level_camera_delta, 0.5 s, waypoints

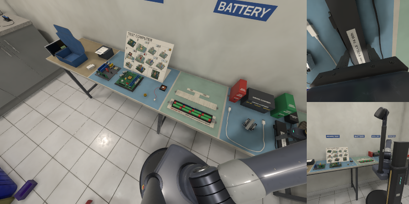R 796 659 134, -1 100 0, 88 0 -47, 54. Base. Head 36 58. Camera 1480, 0 85 53, 100 0 0

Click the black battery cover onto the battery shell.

R491432503499503500495 B500500500
